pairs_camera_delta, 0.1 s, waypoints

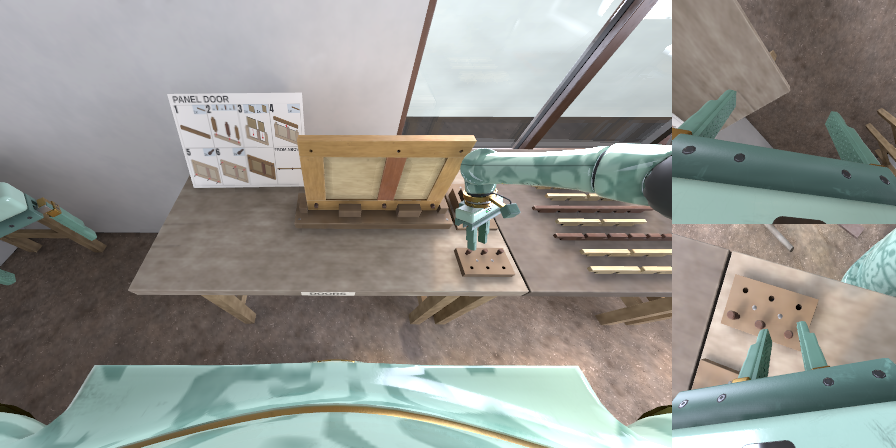R 383 49 613, 25 84 47, -87 42 -28, 32. L -496 51 389, 0 57 82, -71 58 -40, 108. Base. Head 0 55. Camera 611, 0 -57 -82

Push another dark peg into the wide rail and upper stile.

R: position x=-1 y=+12 z=+15 | L: position x=+0 y=+0 z=+0 | base forward=+0 left=+0 turn_left=+0.0 | head pan=+0.2 tilt=-0.1
